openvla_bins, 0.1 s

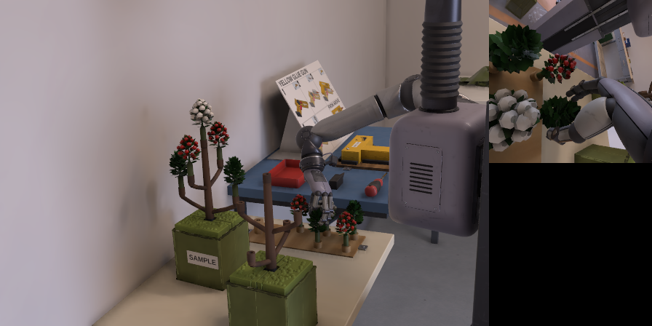R 185 134 1537, -16 96 23, 34 27 -90, 58, tips 13 4 104, 20 75 106, 5 75 105, -8 34 55. Base. Camera 705, -6 -95 -31

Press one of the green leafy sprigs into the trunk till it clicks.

128 128 128 128 128 128 184 128 128 128 128 128 128 128 128 128 128 128 128 128 128 128
